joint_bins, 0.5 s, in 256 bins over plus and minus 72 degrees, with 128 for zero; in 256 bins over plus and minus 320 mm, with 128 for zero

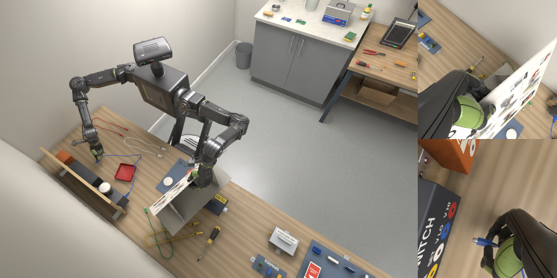R joints 92 42 -119 96 74 -53 170, 543 -186 58, 40 59 -71, -8 -75 -66, 0, tips 15 37 106, 18 58 108, 7 46 61, -10 44 54, -23 42 49. L joints 5 95 27 87 -80 93 -104, 414 502 404, 22 -66 -72, -49 -71 50, 0, tips 18 -43 121, 23 -57 124, 5 -53 122, -10 -44 56, -22 -42 51. Torso joints 442. Base. Camera 652 828 1364, -41 -34 -85, -56 82 -5

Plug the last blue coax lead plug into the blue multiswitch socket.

127 121 132 111 146 121 112 0 128 128 128 128 128 128 128 128 128 128 127 129 128 128 128 128 128 128 128 128 128 128 0 128 128 128 128 128 128 128 128 128 128 128 128 128 128 128 128 128 128 128
